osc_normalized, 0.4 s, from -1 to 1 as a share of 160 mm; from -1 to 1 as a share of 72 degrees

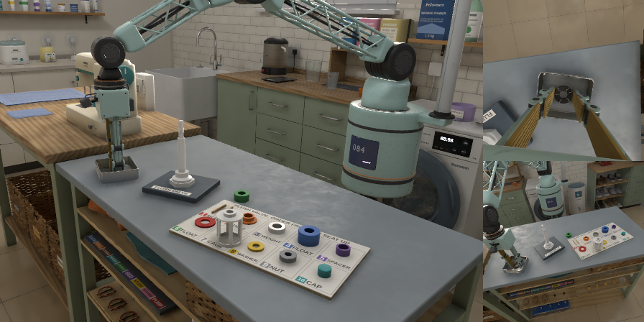R 1020 -298 29, 0 0 -100, -28 -96 0, 50. Camera 1529 843 477, -63 -70 -33, -75 66 3

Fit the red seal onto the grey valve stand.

[0.000, 0.000, 0.040, 0.000, 0.000, 0.000, 0.33]
